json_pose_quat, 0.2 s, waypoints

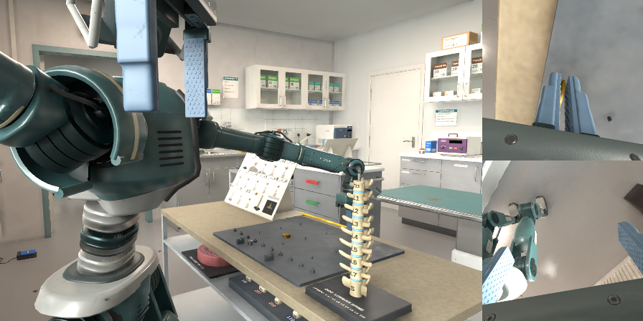R 258 -384 1255, 0 0 -100, 0 -100 0, 110. L 551 531 887, 0 0 -100, -77 -64 0, 7. Base. Camera 354 -647 1233, -16 98 -10, 99 16 -1
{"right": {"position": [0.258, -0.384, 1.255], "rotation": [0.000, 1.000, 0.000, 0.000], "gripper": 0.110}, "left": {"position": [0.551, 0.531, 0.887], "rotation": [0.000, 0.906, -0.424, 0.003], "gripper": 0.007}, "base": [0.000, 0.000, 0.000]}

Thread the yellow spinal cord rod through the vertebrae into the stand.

{"left": {"position": [0.546, 0.505, 0.958], "rotation": [0.028, 0.895, -0.441, 0.058], "gripper": 0.005}}
